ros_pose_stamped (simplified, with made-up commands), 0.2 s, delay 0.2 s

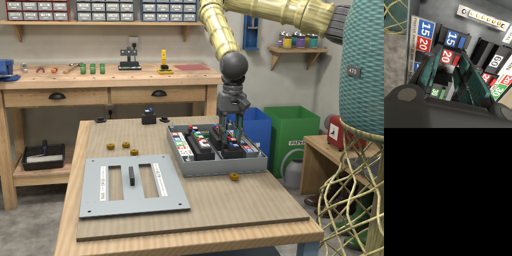R 531 -145 92, 0 0 -100, 99 -12 0, 33. Base. Camera 1054 1020 528, -30 -90 -31, -95 31 2
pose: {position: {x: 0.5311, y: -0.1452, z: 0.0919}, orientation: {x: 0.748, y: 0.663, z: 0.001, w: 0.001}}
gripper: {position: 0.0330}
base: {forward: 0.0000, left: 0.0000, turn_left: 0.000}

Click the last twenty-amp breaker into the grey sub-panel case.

pose: {position: {x: 0.5309, y: -0.1457, z: 0.0812}, orientation: {x: 0.749, y: 0.662, z: 0.001, w: 0.001}}
gripper: {position: 0.0233}
base: {forward: -0.0001, left: 0.0000, turn_left: 0.000}
